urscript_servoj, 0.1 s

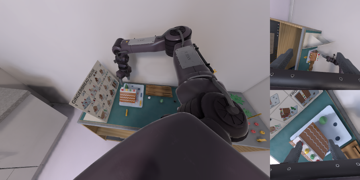R joints 101 42 -116 78 -72 11 -65, 559 -293 186, 1 -1 -100, 19 -98 1, 66. L joints 105 146 -86 122 -72 48 138, 262 439 365, 66 -56 -50, 45 -23 86, 110. Torso joints 860. Base. Head -38 52. Camera 113 -45 714, 48 -38 -79, -61 -79 0
servoj([1.7605, 0.7341, -2.0280, 1.3697, -1.2650, 0.1881, -1.1271]) # right
rq_move(102) # right
servoj([1.8340, 2.5468, -1.5078, 2.1330, -1.2582, 0.8320, 2.4006]) # left
rq_move(0) # left
set_torso([0.860])
set_base([0.000, 0.000, 0.0000])
set_head([-0.6617, 0.9074])

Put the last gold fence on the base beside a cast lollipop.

servoj([1.8151, 0.7875, -2.0392, 1.5842, -1.2728, 0.1618, -1.1310]) # right
rq_move(96) # right
servoj([1.8349, 2.5460, -1.5077, 2.1338, -1.2577, 0.8304, 2.4026]) # left
set_base([0.000, 0.000, -0.0003])
